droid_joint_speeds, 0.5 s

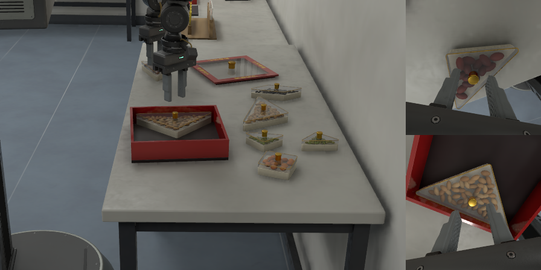R joints 99 31 -120 117 -64 -4 47, 450 -226 105, 0 0 -100, -81 -59 0, 38. L joints 94 34 -125 115 -58 -10 -60, 439 258 51, 0 0 -100, -72 -69 0, 38. Torso joints 789. Base. Camera 273 -1822 691, 14 90 -40, 99 -15 2

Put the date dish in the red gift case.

[0.02, 0.01, 0.01, 0.02, -0.01, 0.02, 0.01, 0.66, -0.02, 0.00, 0.00, -0.02, 0.01, -0.01, -0.01, 0.65, 0.000, 0.000, 0.000, 0.000]
